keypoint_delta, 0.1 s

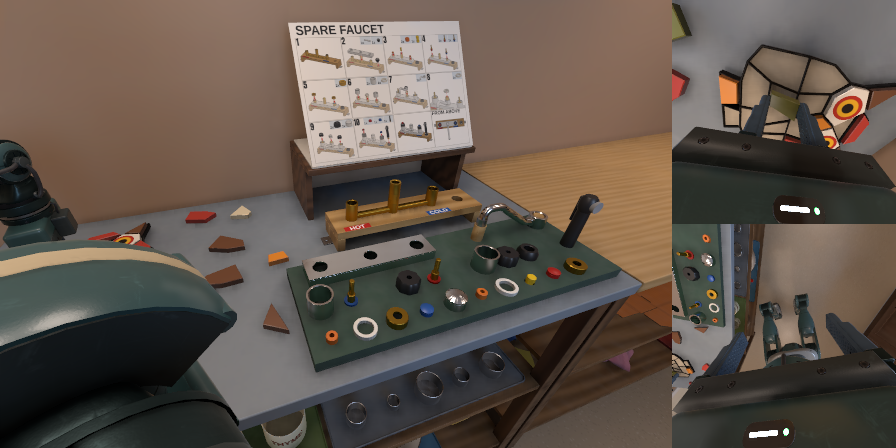R 259 84 105, 0 100 0, 71 0 -71, 110. L -476 383 408, 1 100 1, -49 0 87, 39. Base. Head 45 34. Camera 436, 0 57 82, 100 0 0

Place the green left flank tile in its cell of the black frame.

R500500500 L500504499502500496498500504 B500500500
